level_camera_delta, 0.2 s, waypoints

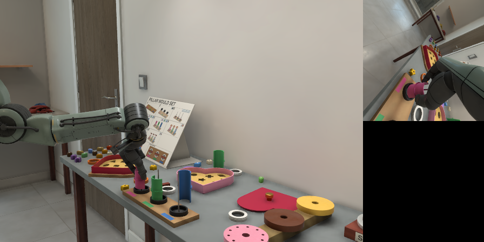R -152 379 1115, 31 92 24, -59 -2 81, 23, tips 20 27 148, 20 84 150, 8 53 80, -13 50 71. Base. Camera 1262, 0 17 98, 100 1 0

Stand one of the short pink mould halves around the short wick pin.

R499508500500500500485t500505499i500495499m500500501r500500500 B500500500
